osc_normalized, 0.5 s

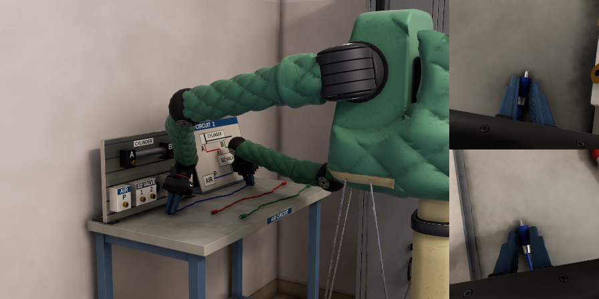R 837 -699 816, -3 -50 -87, -100 5 1, 16. L 864 -113 816, 2 51 -86, 100 -5 0, 15. Base. Camera -378 1593 1381, 50 -85 -16, -86 -51 0

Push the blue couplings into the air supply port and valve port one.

[-0.020, 0.014, 0.047, 0.000, 0.000, 0.000, 0.99, -0.018, -0.016, 0.047, 0.000, 0.000, 0.000, 1.00, 0.000, 0.000, 0.000]
